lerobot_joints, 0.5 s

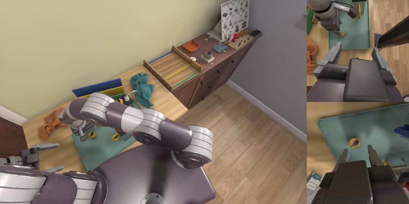R joints -53 74 -6 67 -2 45 35, 385 229 995, 1 -2 -100, 32 -95 2, 59. L joints 60 16 35 107 -149 -57 9, 253 334 1129, 14 -62 -77, -99 -11 -9, 94. Torso joints 893. Base. Camera 6 -20 1754, 49 -19 -85, -36 -93 0
{"right_j1.pos": -52.6, "right_j2.pos": 73.9, "right_j3.pos": -5.7, "right_j4.pos": 67.1, "right_j5.pos": -1.8, "right_j6.pos": 45.1, "right_j7.pos": 35.3, "right_grip.pos": 63, "left_j1.pos": 60.2, "left_j2.pos": 15.7, "left_j3.pos": 35.2, "left_j4.pos": 107.1, "left_j5.pos": -149.2, "left_j6.pos": -56.9, "left_j7.pos": 9.2, "left_grip.pos": 100, "t1.pos": 892.5, "forward.pos": 0.0, "left.pos": 0.0, "turn_left.pos": 0.0}

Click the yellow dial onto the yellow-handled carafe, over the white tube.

{"right_j1.pos": -53.2, "right_j2.pos": 78.5, "right_j3.pos": -6.9, "right_j4.pos": 60.8, "right_j5.pos": -2.4, "right_j6.pos": 48.4, "right_j7.pos": 37.3, "right_grip.pos": 63, "left_j1.pos": 62.0, "left_j2.pos": 15.1, "left_j3.pos": 34.7, "left_j4.pos": 108.5, "left_j5.pos": -148.8, "left_j6.pos": -55.1, "left_j7.pos": 17.6, "left_grip.pos": 100, "t1.pos": 892.5, "forward.pos": 0.1, "left.pos": 0.1, "turn_left.pos": 0.0}
